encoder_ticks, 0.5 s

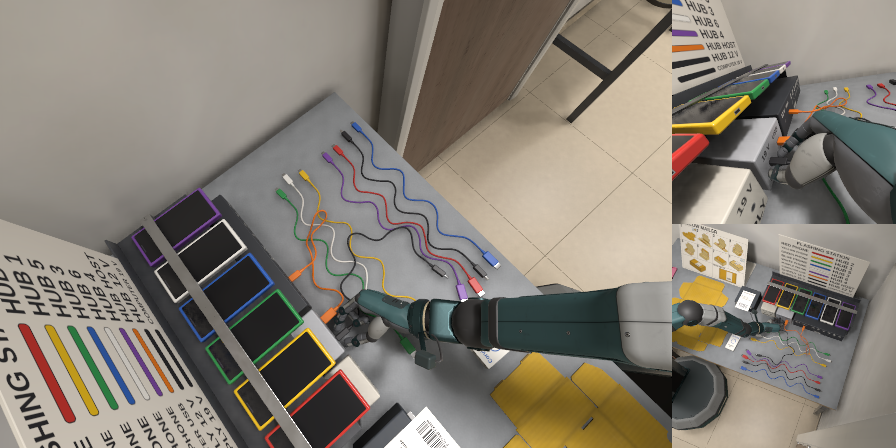R joints -44 84 73 -37 68, 547 521 40, 2 80 -60, 100 -7 -5, 6, tips 14 32 125, 15 63 126, 6 43 70. Torso joints 814. Base. Camera 528 513 719, 27 -16 -95, -63 -78 -5
1547,3009,2880,1628,2824,6,14,32,125,15,63,126,6,43,70,814,0,0,2048

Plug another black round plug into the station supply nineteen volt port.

1561,2918,2999,1602,2799,9,15,29,125,15,64,126,6,43,73,815,0,0,2048
